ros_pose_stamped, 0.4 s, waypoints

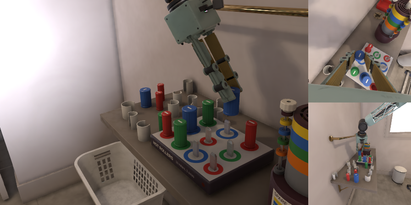R 1132 -258 163, 23 -45 -86, -90 -43 -1, 41. Camera 635 -748 439, 44 80 -41, 86 -51 -7
pose: {position: {x: 1.1325, y: -0.2580, z: 0.1631}, orientation: {x: 0.814, y: -0.518, z: 0.224, w: 0.134}}
gripper: {position: 0.0408}

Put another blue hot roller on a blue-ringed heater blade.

pose: {position: {x: 1.1148, y: -0.2654, z: 0.1584}, orientation: {x: 0.785, y: -0.563, z: 0.211, w: 0.148}}
gripper: {position: 0.0313}
